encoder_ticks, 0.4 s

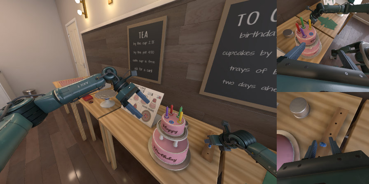R joints 37 50 -40 90 -133 61 21, 589 -340 73, 58 5 -81, 10 -99 1, 40. L joints 89 42 -72 91 -52 73 -50, 471 61 345, -12 -76 -64, -99 16 0, 110. Torso joints 392. Base. Camera 120 17 575, 90 17 -40, 19 -98 0
2468,2619,1598,3074,530,2738,2290,40,3062,2527,1226,3087,1454,2883,1478,110,392,0,0,2048

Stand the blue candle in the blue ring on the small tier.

2469,2620,1598,3075,529,2739,2291,0,3062,2528,1226,3087,1454,2883,1478,110,392,0,0,2048
